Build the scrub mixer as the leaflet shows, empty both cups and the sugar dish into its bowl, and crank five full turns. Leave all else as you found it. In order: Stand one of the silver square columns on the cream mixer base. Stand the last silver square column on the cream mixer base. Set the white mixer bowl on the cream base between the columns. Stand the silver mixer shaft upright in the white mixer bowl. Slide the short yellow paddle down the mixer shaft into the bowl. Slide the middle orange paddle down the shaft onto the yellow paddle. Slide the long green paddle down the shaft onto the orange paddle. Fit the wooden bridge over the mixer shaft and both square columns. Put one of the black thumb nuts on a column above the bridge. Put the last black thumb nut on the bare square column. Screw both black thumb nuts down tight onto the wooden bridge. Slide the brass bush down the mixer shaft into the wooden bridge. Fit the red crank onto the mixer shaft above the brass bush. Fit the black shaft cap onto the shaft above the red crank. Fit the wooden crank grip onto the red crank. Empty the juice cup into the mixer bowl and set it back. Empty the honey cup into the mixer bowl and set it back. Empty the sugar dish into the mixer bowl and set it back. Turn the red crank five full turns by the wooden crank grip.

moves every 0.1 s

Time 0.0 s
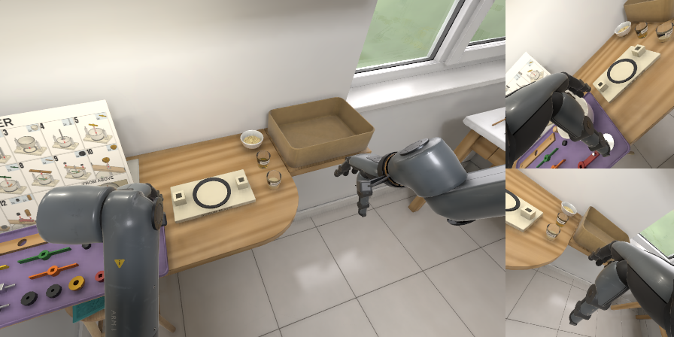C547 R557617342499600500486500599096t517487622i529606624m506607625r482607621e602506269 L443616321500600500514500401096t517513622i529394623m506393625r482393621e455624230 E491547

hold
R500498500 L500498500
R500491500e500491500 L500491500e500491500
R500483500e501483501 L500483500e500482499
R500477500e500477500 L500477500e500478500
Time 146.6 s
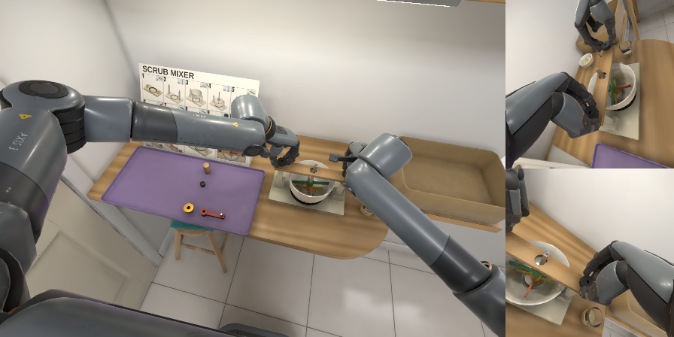C553 R567639356499600501535499594021t517527624i525565625m506565624r487541559e599603250 L522640367500600499406500465021t517474623i525436624m506437624r487459564e424560321 E511553

R500500500500531499500t501503499i500498499r500501501 L499500501499531500500t501490498r500500497
R499499500499533499500t501502500m500499500r500500502 L499500500499533500500t500491498r500500497
R499499501499536499500t501504499r500500503e472508521 L500500499499536499500t500493499i500504499r500500497
R499499501500529499500t501507498i500496499m500498499r500500501 L501500499499530499500t500495499m500503499r500500497
R499499500500514499500r500500499 L501500499499515499500t500496499i500503499m500502499
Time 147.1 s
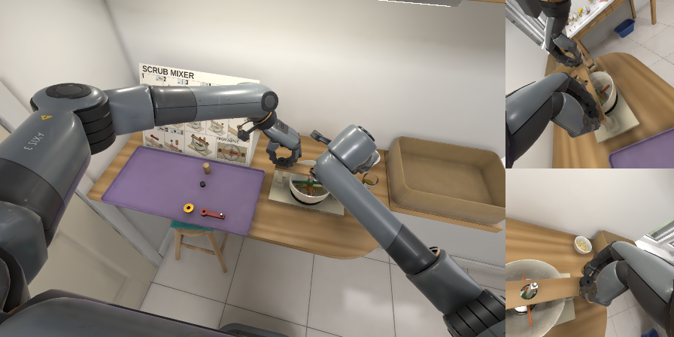C553 R567639355500600501579500561021t517527623i525565625m506565624r487542561e586608258 L522640367501600499402501520021t517473623i525435625m506437624r487459559e433563323 E511553

R500499499t501506499m500497499 L500500499500504500500t499497499i500502499r500499499
Rt502507499i500495499m500496499r500501498 Lm500501500r500499501
Rt502509499r500501498 L500500499
Rr500501498 Lt500494499i500503499m500503499
Rt501506499i500496499m500498499 Lt500495499m500503499
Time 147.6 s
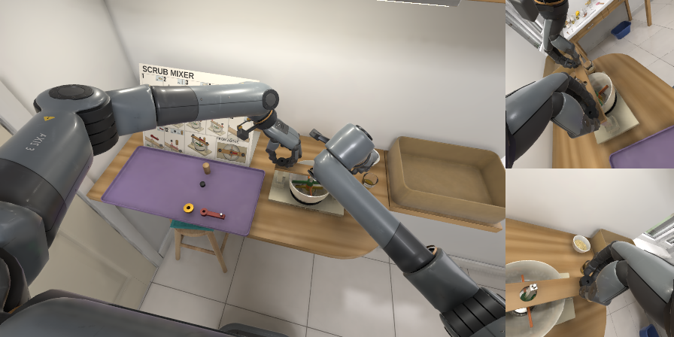C553 R567639356500600501580499561020t517528624i525565625m506565624r486543558e585608259 L522640367501600499402501521021t517473623i525435624m506436624r487458560e433563323 E511553

R501500500499501500500t500502500i500499500m500499500r500500501 L501498501t500498500i500501500m500501500
R502500499500499500500t500499500i500501500m500501500 L502497501500498500500t500501500i500499500m500499500
R501500499500485500500t500498500i500501500m500501500 L501498501501484501500t500502500i500498500m500498500
R501500499500470500500t500498500i500502500m500502500 L500499501501469501500t500502500i500498500m500498500
R500500498500465500500t500497500i500502500m500503500 L499499499501466500500t500503500i500497500m500497500
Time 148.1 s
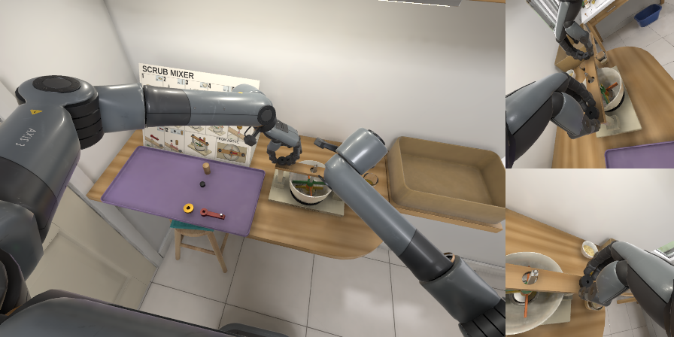C553 R567639355500600500559499581025t517525624i525567625m506567625r487543559e590607255 L522640368500600499400499491026t516476623i525433624m506434625r487458560e429560323 E511553

R500500498500467500500t500495500i501507500m500506500r500499501e527487484 L500499498500468500500t500506500i501494500m500493500e486491498
R500501499500469501500m500506500r500498504 L502500498500470500500t500504500m500493500r500501504e485512493
R500501501500466501500r500498506 L503501499500467500500i500496500r500501505e485537487
R500501501500461500500 L502501500501460500500i500498500r500501505e489554481
R501500500500456500500m500501500r500500504 L500499501502454500500
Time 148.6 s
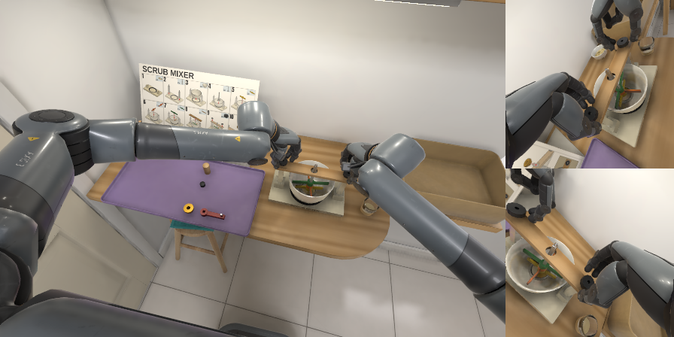C553 R567639355501600500496500600036t517521624i526573625m506573625r487540565e604599249 L522640367500600498427498432037t516480623i526427624m506427625r487460565e423570318 E511553

R501500498499452501500r500500502 L500498501502451500500r500500502
R502499499499450501500 L501498501502449500500
R502500501500450501500 L501500502501449501500r500500501
R501500502500451501500t500503500i500497500m500498500 L500500502501450501500t501498500i500501500m500502500
R500498501500455501500t500506500i499494500m500495500 L499500501501454501500t501495500i500504500m500506500
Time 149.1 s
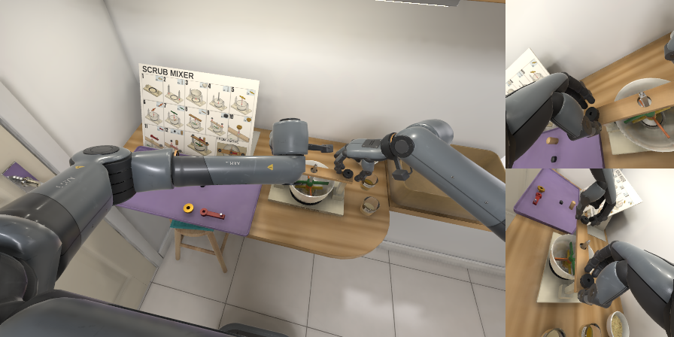C553 R567639355501600501418500558034t517522624i526572625m506572625r487540566e612583256 L522639367501600499510499401035t517479623i526427624m506428625r487460567e435586314 E511553

R499498500499460501500m500495500 L499499500501460501500e538509498
R498498499499473501500t500505500i499495500m500495500 L500499499500474501500t500496500i500504500m500506500
Rt500502499i500498499m500499499 Lt500496500i500504500
Rt500506499i500496499m500497499r500500499 L499500499500498501500i500504500
R499500500500501500500t501510497i500494498m500495498r500500497 L499500499500501501500t499500500i500499500
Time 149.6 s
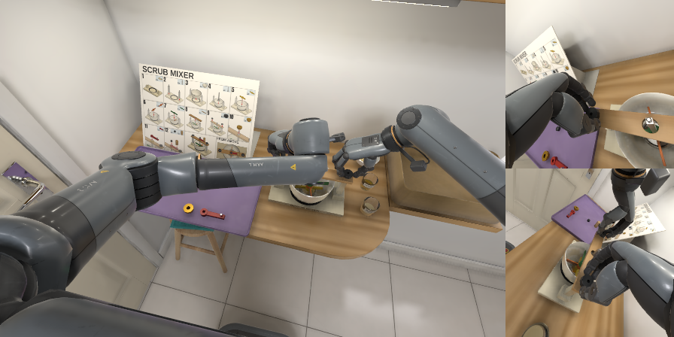C553 R567639355500600501404499530022t517528623i525566624m506567624r487540566e609581265 L522639367501600499540499408024t517474624i525434624m506434625r487460567e446589313 E511553

R500500500500513500500t501507498i500496499m500497499 L499500499500513500500t500497499i500500499m500503499r500500499
R500500500500529500500t501507498i500495499r500500497 L499501500499528500500t500496499r500500497
R500500499500541499500m500498499r500500497e510511471 L499501499499540500500t500495499i500502500m500504499e463488504
R499500499500547499500t501509498m500497499e501523469 L499501499499548500500t500495499i500502500m500505498r500500497
R498500499501550500500t501510498i500494499m500496499r500500497 L499501499499551499500t500493499i500503500m500506498r500500497
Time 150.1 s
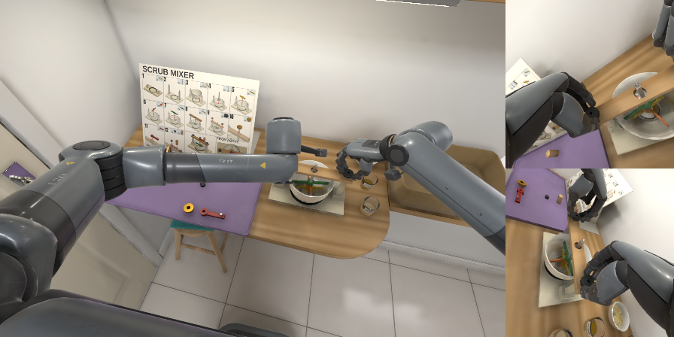C552 R567639355500600500442501581020t516529623i525565624m506566624r487540561e612586254 L522639368500600499476499403021t518472623i525434624m506435625r487460563e432584315 E511553

R498500500501551500500t502511497 L499502499499552499500t500492499r500500497
R499500501501549500500m500495499r500501497e479533488 L499502500499550499500t500491498i500503500m500507498r500500497
R500500501501547500500i499493498 L499502500498546499500t500490497i500504499r500500497e489466511
R500499501501544500500t502510498r500501498 L499502500498543499500t499491497i500503499
R500499501500540499500t502509498i500494498r500501499 L498502501499539499500t499492498m500506498r500499498
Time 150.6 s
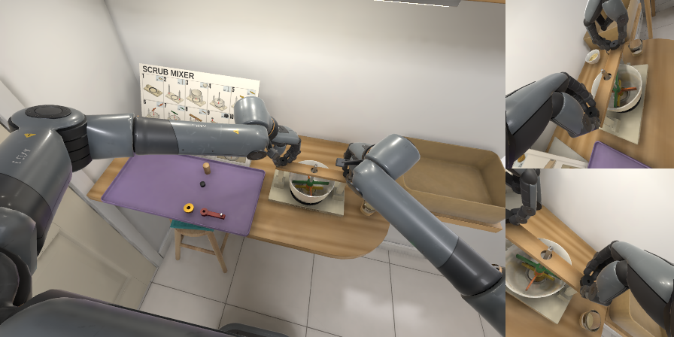C553 R567639355499600501525499597020t516529623i525565625m506566624r487542557e601602249 L522639367500600499410500456020t517472623i525435624m506435625r487459559e422569319 E511553

R500499501500536499500t502508499m500496499r500501499 L498502501499536500500t499493498i500502500r500499498
R500499501500535499500t502508498i500496499m500497499r500501499 L499502501499535500500t499492498
R500500500499536499500t502507498 L500502500499536500500t499491498r500499499
R499500500499535499500t501505499i500497500m500498500e472506521 L500501499498536499500t500493498m500505498
R499499501500523499500t500502500i500499500m500499500 L500501499498524499500t500498500i500501500m500502500
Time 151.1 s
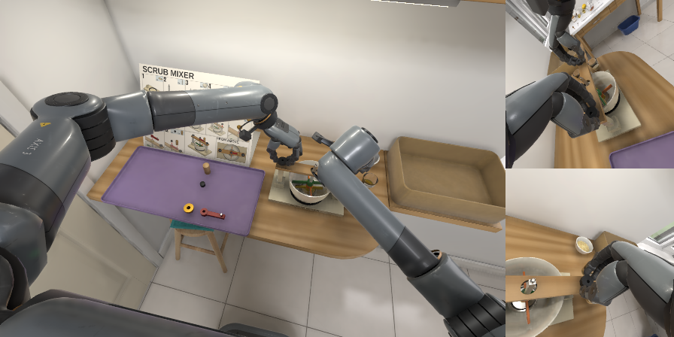C553 R567639355499600501578500563021t517528623i525565625m506566625r486543556e586609257 L522639367501600499402501518021t517472623i525435624m506435624r487458557e431566322 E511553

R500500500499507499500t500499500i500500499m500501500 L501501499499507500500t500501500i500499500m500499500r500501501
R500500499499486500500t500499500i500501500 L500501499500485501500t500501500i500498500
R500500499499469500500t500498500i500502500m500502500 L500502500500469501500t500502500i500497500m500498500
R500499499500464500500t500498500i500503500m500503500 L500501499500464501500t500502500i500497500m500497500
R500500499500464500500t500494500i501505500m500506500r500499502e530488483 L501499498501464500500t500505500i501495500m500493500r500500501e482501494
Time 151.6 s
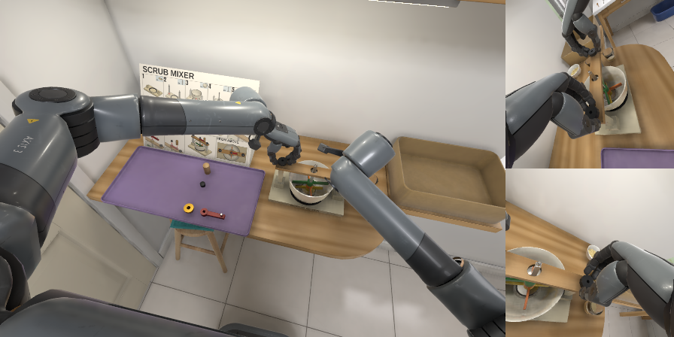C553 R567639356500600500553500585026t516526624i525568625m506568625r486543556e592607253 L522640368499600499401499485026t517475623i525432624m506433625r487459558e427563322 E511553

R501501499500464500500i501505500r500499505 L502500498501465500500i500495500r500501505e484525488
R501501499500461500500i500504500r500499505 L502500499500461500500t499504500r500501506e490545482
R501500500500456501500r500499505 L502499500501455500500r500501506
R501500500499452501500i500501500m500501500r500499505 L501499501502451500500i500499500r500500504
R502500500500449501500r500499505 L501498501502449500500r500500503
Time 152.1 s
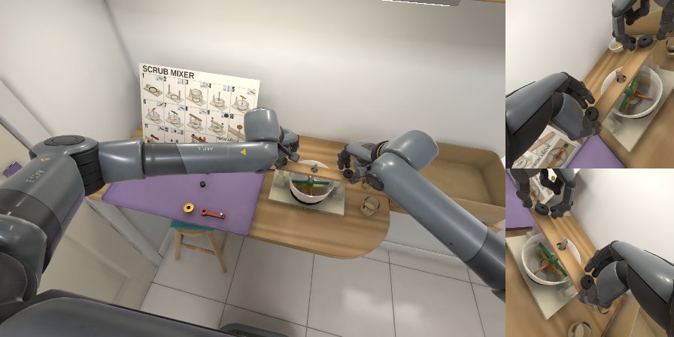C552 R567639355501600500469500595036t516521624i526573625m506573625r487541564e608595249 L522639367500600498448499415036t517479623i526427624m506427625r487460565e424580315 E511553

R502500500500449501500 L501499501501448500500
R502500501500449500500 L500500501501448501500
R500499501500451501500t500505500i500495500m500495500 L500500501501451501500t500496500i500504500m500505500e543515498
R499498501499456501500 L500500500501456501500
R499498500500467501500t500505500i500495500m500495500 L500499500500467502500t500496500i500504500m500505500
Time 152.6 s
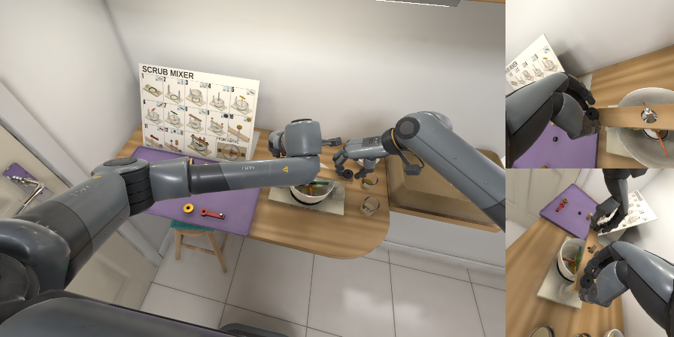C553 R567639355500600501407500538028t516525624i526569625m506569625r487540567e610582261 L522639367502600499533499405029t517476623i526430624m506431625r487460566e442591311 E511553

R499498500500483501500t500504500i500496500m500495500 L499500499500484502500t500497500i500504500m500505500
Rt500501500i500499500m500499500 L499500499500496501500t500497500i500504500
R499499499t501505499i500497499m500497499r500500499 Lt500497500m500502500
R499500499500508500500t501510497i500495498m500496498r500500497 L500499499500507500500t500501500i500499500
R500500500500523500500t501509498i500495499m500496499 L500500499499522500500t500497500i500501500m500503499r500500499
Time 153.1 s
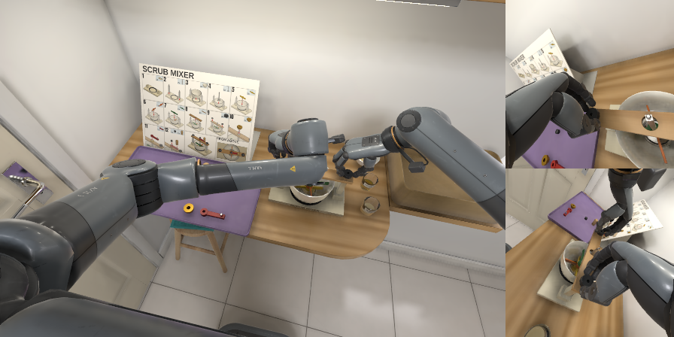C553 R567639355500600501408500538021t517528623i525566624m506566624r487540565e609582264 L522639367501600499532499405024t517475623i525433624m506434625r487460566e446592311 E511553

R500500500500536500500r500500497 L499501499499536500500t500496499r500500497e464490504
R499500499500544500500r500500497e504519469 L499501499499545500500t501495499m500503499
R498500499500549500500t501509498i500494499m500496499r500500497e495529470 L499501499499550499500t500494498i500502499m500504498r500500497
R498500500501552500500t502511497m500495498r500500497 L499502499499552499500t500494498i500503499m500505498r500500497
R499500501501551500500t502510498r500500497 L499502500499551499500t499492498i500503499r500500497
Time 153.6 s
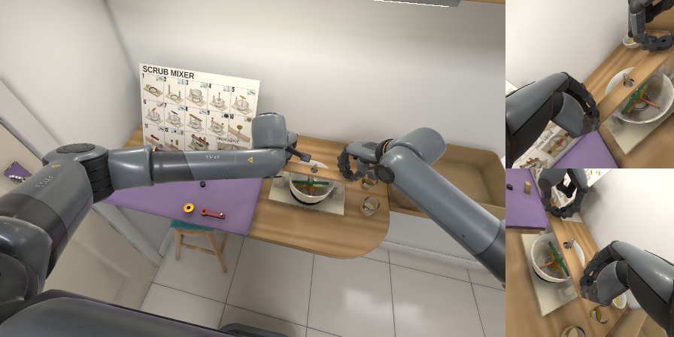C552 R567639355500600500461500592020t516529623i525565624m506565624r487540561e610592250 L522639367500600499456499410021t518472623i525435624m506435624r487460562e427584314 E511553

R499500501501548500500 L499501500499548499500t499491498i500504499m500506498r500500497
R500500501500546499500t502509498m500496499r500501498 L499502500498546499500r500500497
R500499500500544499500t502508498i500495499r500501498 L498502501498543499500t500490498i500504499m500507498
R499499500500541499500t502507498i500496499m500497499 L498502501499540499500r500499498
R499500501500539499500t501506499r500501499 L499502501499539500500
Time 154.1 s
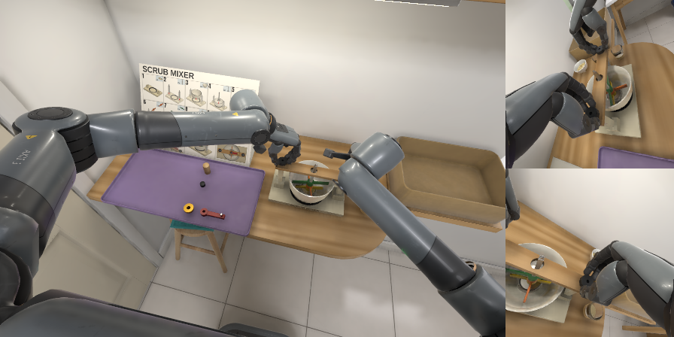C553 R567639355499600501549500587020t517528623i525565625m506565624r487541557e595606251 L522639368500600500402500479020t518472623i525436624m506435624r487459558e423570319 E511553

R500500501500538499500t501505499 L500501500499539500500
R500499500500536499500i500497499m500498499r500501500 L500501499498536499500t499490498r500499499
R499499500499523499500 L501501499498523499500
Rr500500501 L501501499499509500500
hold
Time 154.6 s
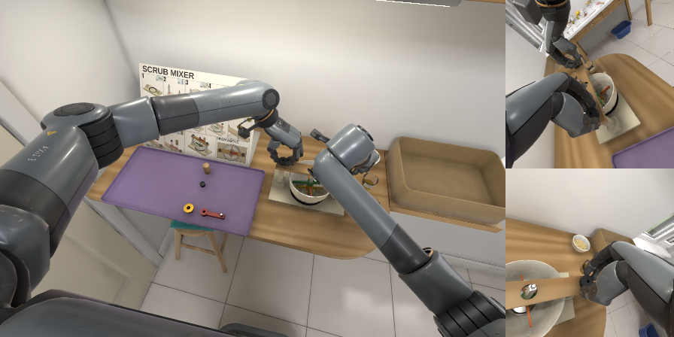C553 R567639355500600500580500560021t516528623i525566624m506565624r487542557e583609258 L522639367501600499402501521020t517472623i525436624m506435624r487458557e433570321 E511553

R500500499500500500500t501507498i500496499
R500500500m500497499 Lt499491498i500503500m500506498r500499499
Rr500500499
Rt501504500i500498500m500498500 Lt499495499i500501500m500503499
R500500500500501500500t500501500i500499500m500499500r500500501 L500502500500501500500t500499500i500500499m500501500r500501501
R500500500500494500500t500499500i500501500m500501500r500500501 L500502500500493500500t500501500i500499499m500499500
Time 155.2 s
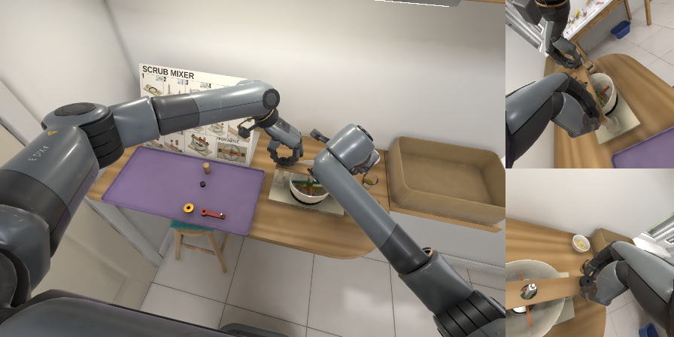C553 R567639355500600501580500560021t516528624i525566625m506566624r487542557e583610259 L522639367500600499402500522021t517473623i525435624m506435625r486458556e433570321 E511553

R500501500500477500500t500498500i500502500m500502500e521495488 L499502500500477501500t500501500i500498500m500498500
R501500500500465500500t500498500i500503500m500503500 L499502500500465501500t500502500i500498500m500498500
R501500498500461500500t500497500i500503500m500503500 L501501498500461500500t500502500i500497500m500497500e478507491
R500500498500460500500t500494500i501505500m500505500r500499503 L503499497501461499500t500505500i501494500m500494500r500501503e483530483
R500501499499457501500m500505500r500499505 L502499499501458499500m500494500r500501505e491544478
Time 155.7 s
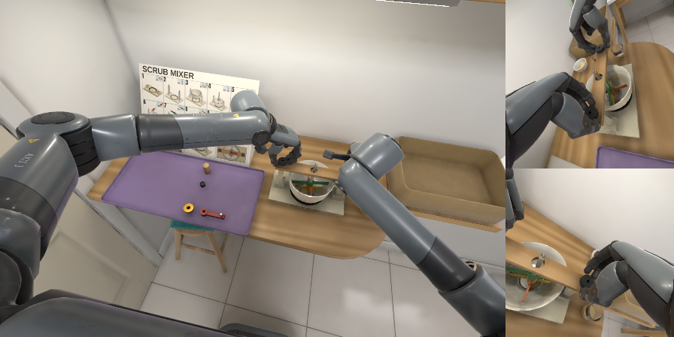C553 R567639355501600500533499594030t516524623i526570625m506570624r487542559e597605250 L522640367500600498407499464029t517476623i526431624m506430625r487459558e423574317 E511553

R500500500499454501500i500503500r500499506 L501499501501453500500i500496501r500501505
R501500501500451501500r500499505 L501499502502450501500t500502500i500498501r500500506
R502500500500449501500t501499500i500501500r500499504 L502498501502448501500
R502500500500448501500 L502499501502448500500r500500503
R502500500500449501500 L500499501501448501500r500500502
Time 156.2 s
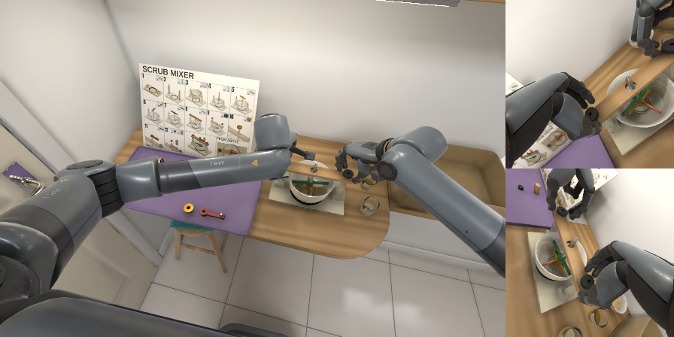C553 R567640355501600500453501588037t517520623i526573625m506573624r487540566e611589252 L522639367501600498463499407037t517480623i526427625m506426625r487459565e431592309 E511553

R501499501500451501500t500505500i500495500m500496500 L499499501501450501500t500495500i500505500m500505500e543514497
R499498501500456501500m500495500 L499499500501456501500i499506500
R498498500500465501500t500505500i499494500m500495500 L500499500501466501500i499506500m500505500
R499499499499481501500t500504500i500495500m500495500 L500500499500482501500t500496500i500504500m500505500
R499499499t500503500 L499500499
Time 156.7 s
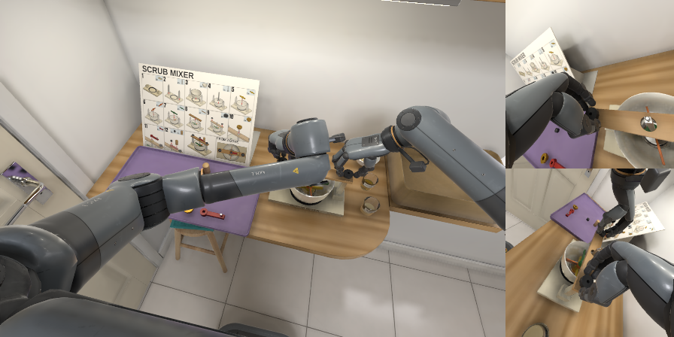C553 R567639355500600501404500529025t517525623i525567625m506568624r487540567e608583264 L522639367501600499540499408025t517475623i525433625m506432625r487460567e448597307 E511553

Rt500501500m500499500 Lt500501500m500501500
R499499500500507500500t500506499i500496499m500498499r500500499 L499500499500506501500t500497499i500503499m500502499r500500499
R500500501500521500500r500500497 L500501500499520501500t500491498i500506498m500504498r500500497
R501501500500535499500t500504499i500497499 L500501500499534500500t501487497i499507498m500507497e466493504
R500500499500543499500t501505499i500496499m500497499r500500497e510508470 L499501499499543499500r500500497
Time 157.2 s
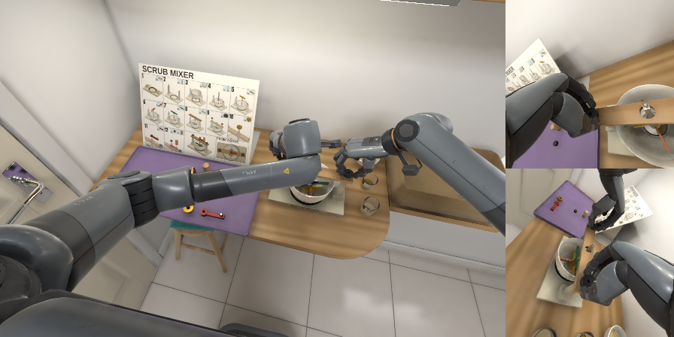C553 R567639355500600500413500549021t516527623i525565625m506566624r487540565e611583259 L522639367500600499521499402020t517472623i525437624m506434624r487459565e441595308 E511553

R499500498501547500500t502506498r500500497 L498501498499548499500r500500497
R498500500501549500500t502507498i500496499r500500497 L498501499499549499500t500491498m500506498r500500497
R498500501501549500500t502508498i500495499m500496499r500500497 L499502500499549499500t500492498r500500497
R499500501501549500500t502509498r500500497 L499502501499550499500r500500497e477471511
R500499501501550500500i500494499 L498502500499550499500t499493498i500504499m500505498
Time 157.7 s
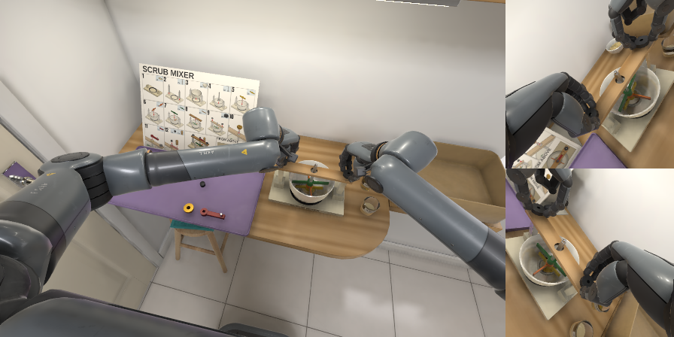C552 R567639355500600500491500600021t517528623i525565625m506565624r487540560e607595249 L522639367500600499430499429019t518472623i525438624m506435624r487459560e423585312 E511553

R500499501501548499500r500501498 L498503501499548500500i500503499m500504499r500499497
R499499501500545499500i500495499 L498503501499545500500
R499499501500543499500t501507499m500497499r500501499 L498502502499543499500
R500499501500541499500i500496499r500501499 L499502501498541499500i500503500r500499499
R500500501500534499500t501504499i500497499m500498499 L500501500498535499500t500495499i500502500m500503499
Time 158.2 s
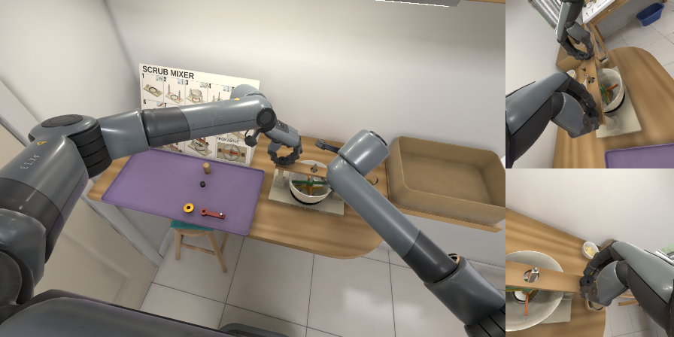C552 R567639356499600501568500573021t516527623i525565625m506565624r487541557e590607256 L522639368500600500400500503019t517472623i525438624m506435624r487458557e428573319 E511553

R499500500499520499500t500501500i500499500m500499500 L501501499499521499500t500499500i500501500m500501500
R500500500499503499500t500499500i500501500m500501500r500499501 L501502500499503500500t500501500i500499500m500499500r500501501
R500500499499482500500t500499500i500502500m500502500 L500502500500482501500t500501500i500498500m500498500
R501500499499466500500t501498500i500502500m500502500 L499502499500466501500t500502500i500498500m500497500
R500500499500459500500t500498500i500503500m500503500e534486480 L500501498500459500500t500502500i500497500m500497500e475514487
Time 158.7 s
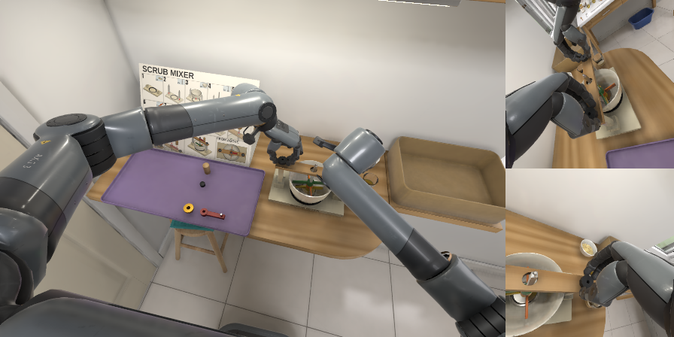C553 R567639355500600500562500579025t516526623i525567625m506567624r487541558e591607255 L522640367499600499400499495024t518474623i525436624m506432624r487459557e427573319 E511553

R500500499500457500500t500494500i501508500m500506500r500500502 L502499498501458500500t500505500i501493500m500494500r500500502e484532480
R500500499500455500500t500496500i501507500m500506500r500499505 L502499499501455500500i501493500r500501505
R501500500500452501500t500497500i500504500r500499506 L502499500502452500500t499504500i501494500r500501506
R501500500499450501500r500500506 L502499501502450500500r500501506
R501500500500449501500t500499500 L502499501501449500500r500500504
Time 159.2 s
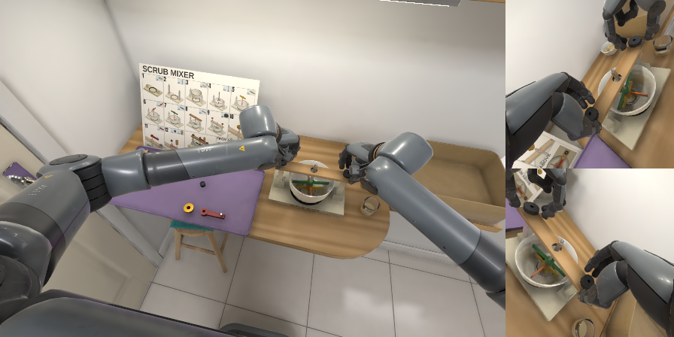C553 R567639355501600500480500598036t516521623i526574625m506573624r487540564e608594249 L522639367500600498438499421036t517479623i526427624m506427624r487460564e425589310 E511553

R502500500500449501500 L501499501501449500500r500500503
R502500501500450501500r500500501 L500499501501449501500
R501498501500452501500t500504500i499495499m500496500 L500499500501451501500t500497500i500503500m500503500
R499498501500456501500t500505500i499493499m500495500 L500499500501456502500t500496500i500504500m500504500
R498498500500464501500 L500500500501465502500m500504500
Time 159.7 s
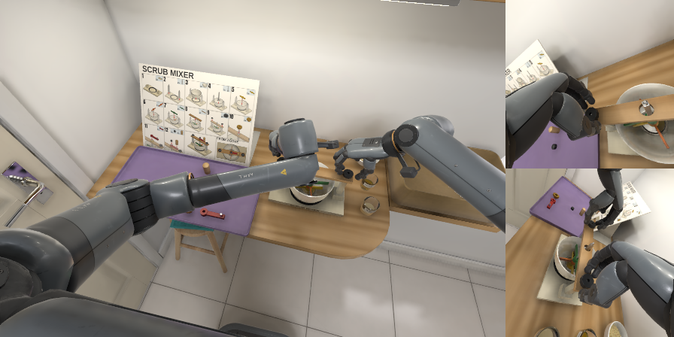C553 R567639355501600501411500546030t516523623i526569624m506570624r487540566e611582261 L522639367501600499524499403032t517478623i526429624m506429624r487460567e445599305 E511553

R499498500499480501500t500504500i500496500m500495500 L500500499500481501500t500497500i500504500m500504500e521499500
R499499500t500504500 Lt500497500i500504500m500504500
Rt500502500i500500501m500499500 L499499499500499501500m500504500
R499500499500505500500t501506498i500497499m500498499r500500498 L499500499500504501500t500497500
R501500499500519500500t501510497i500495498m500496498r500500497 L500501500499519500500t500501500i500499500m500501500
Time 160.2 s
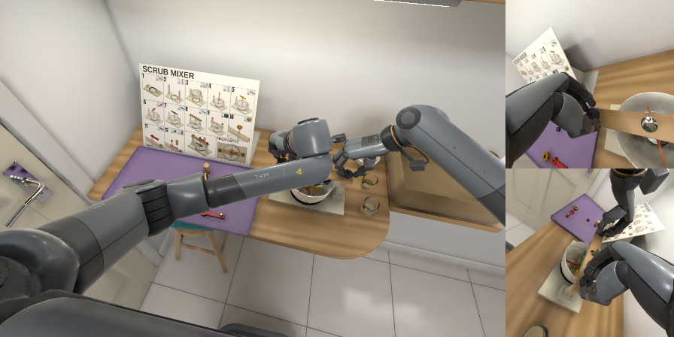C553 R567639355500600501405500532023t517527623i525566625m506566624r487540566e609581265 L522639367500600499538499408023t517474623i525434624m506434624r487460567e450599305 E511553

R501501500500534499500 L500501500499534500500t500496499i500502499m500502499r500500499
R499501499500544499500t501510498m500496499r500500497e507515469 L499501499499544499500t501491498i500504499m500504498r500500497e457492504
R498500499501549500500i500495499m500496499r500500497e499526468 L499501498499549499500t501488497i500505499m500505498
R498499500501551500500t502510498m500495499 L499501499499551499500i500505499r500500497
R499500501501551500500i500494499r500500497 L499502500499552499500t500491498i500506499m500505499r500500497
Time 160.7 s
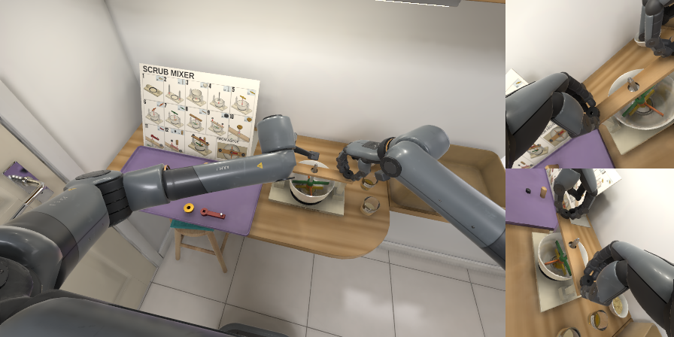C552 R567639355500600500449500586020t516529623i525566624m506566624r487540561e611590251 L522639367500600499469499405019t518471622i525435624m506435624r487460564e430594308 E511553

R499500501501551500500t502510497m500494498 L499502500499551499500r500500497
R499500501501550500500 L499502500499550499500r500500497
R499499501501548499500t502510498r500501498 L499503500498548499500r500500497
R500499501500546499500 L498503501498546500500
R500499501500544499500 L499503501499544500500t500491498i500504499m500504499r500499498
